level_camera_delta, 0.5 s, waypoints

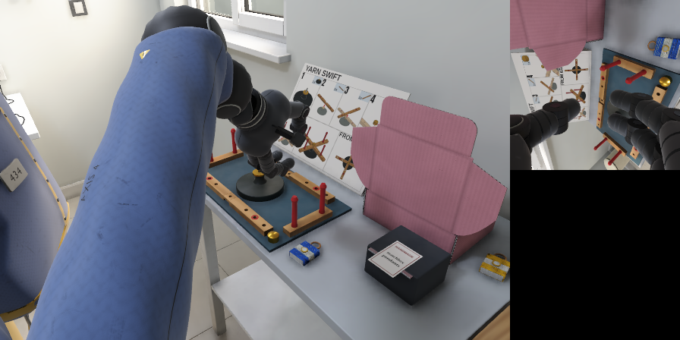R 51 333 654, 38 67 64, -59 71 -39, 33, tips 0 -29 177, 15 26 178, -15 26 178. Base. Camera 617, -2 50 86, 100 4 0

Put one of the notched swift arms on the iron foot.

R443496587482488504501t500500500i500500500m500500500 B500500500
